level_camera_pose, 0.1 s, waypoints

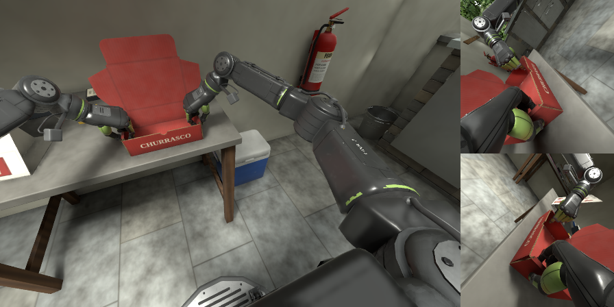R -119 378 527, -10 97 24, -93 -1 -37, 0, tips 18 36 123, 19 57 124, 7 45 61, -10 43 56, -22 42 51. L -341 377 436, -9 96 25, -93 1 -37, 0, tips 15 -38 123, 16 -57 124, 7 -46 62, -10 -43 56, -22 -42 50. Base. Camera 425, 0 72 70, 100 0 0
R470594382490597524407499463000t500500500i500500500m500500500r500500500l500500500 L415594359491596525407501463000t500500500i500500500m500500500r500500500l500500500 B500500500

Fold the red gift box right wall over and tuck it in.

R471594382491597523407500463003t499498500i498502500m500499502 L414593359490596525407500463000t500501499m500499500 B501500500
